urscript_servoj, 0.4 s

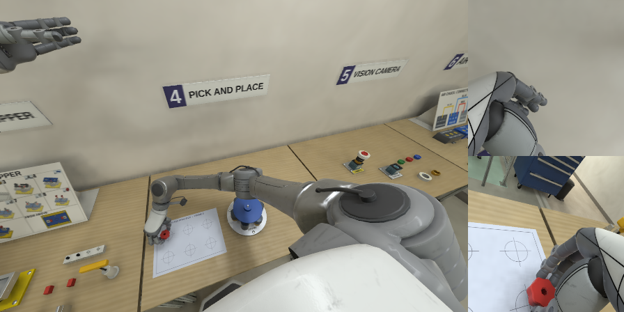R joints 48 11 -62 58 -93 69 94, 481 107 37, -1 0 -100, -59 81 0, 32, tips 14 26 134, 26 74 136, 6 74 135, -11 44 64. L joints 58 47 -20 109 76 -37 99, 695 79 713, -6 -99 9, -100 7 1, 104, tips 9 10 133, 25 -112 135, 7 -113 135, -11 -113 131. Torso joints 900. Camera 128 -38 761, 61 -35 -71, -49 -87 0
servoj([0.8368, 0.1982, -1.0861, 1.0199, -1.6168, 1.2127, 1.6430]) # right
rq_move(176) # right
set_thumb([0.014, 0.026, 0.134]) # right
set_index([0.026, 0.074, 0.136]) # right
set_middle([0.006, 0.074, 0.135]) # right
set_ring([-0.011, 0.044, 0.064]) # right
servoj([1.0064, 0.8207, -0.3442, 1.9093, 1.3272, -0.6465, 1.7316]) # left
rq_move(0) # left
set_thumb([0.009, 0.010, 0.133]) # left
set_index([0.025, -0.112, 0.135]) # left
set_middle([0.007, -0.113, 0.135]) # left
set_ring([-0.011, -0.113, 0.131]) # left
set_torso([0.900])

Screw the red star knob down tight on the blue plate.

servoj([0.8669, 0.2282, -1.0779, 1.1004, -1.6072, 1.2416, 1.7137]) # right
rq_move(212) # right
set_thumb([0.016, 0.054, 0.126]) # right
set_index([0.024, 0.059, 0.132]) # right
set_middle([0.006, 0.063, 0.131]) # right
set_ring([-0.011, 0.045, 0.061]) # right
